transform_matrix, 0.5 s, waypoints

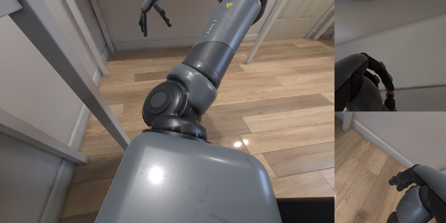R 253 -681 562, -26 -12 -96, 93 24 -28, 96, tips 17 -13 122, 29 106 123, 6 107 125, -18 107 121. L 123 611 504, -88 40 -25, -28 -87 -39, 3, tips 16 -31 107, 25 -57 109, 6 -44 68, -13 -42 60. Base. Head -77 53. Camera 66 -73 759, 13 -59 -80, -98 -22 0
right matrix: -0.259 0.931 -0.255 0.253 0.965 0.236 -0.117 -0.681 -0.049 -0.277 -0.960 0.562; gripper: 0.096; thumb: 0.017 -0.013 0.122; index: 0.029 0.106 0.123; middle: 0.006 0.107 0.125; ring: -0.018 0.107 0.121
left matrix: 0.381 -0.283 -0.880 0.123 0.276 -0.874 0.400 0.611 -0.883 -0.395 -0.255 0.504; gripper: 0.003; thumb: 0.016 -0.031 0.107; index: 0.025 -0.057 0.109; middle: 0.006 -0.044 0.068; ring: -0.013 -0.042 0.060
base: 0.000 0.000 0.000
head: -1.349 0.920

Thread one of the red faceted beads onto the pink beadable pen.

right matrix: -0.259 0.931 -0.255 0.253 0.965 0.237 -0.117 -0.681 -0.049 -0.276 -0.960 0.562; index: 0.029 0.106 0.124
left matrix: 0.081 -0.411 -0.908 0.130 0.389 -0.826 0.409 0.590 -0.918 -0.386 0.093 0.516; gripper: 0.000; thumb: 0.018 -0.033 0.107; index: 0.025 -0.054 0.107; ring: -0.013 -0.041 0.061
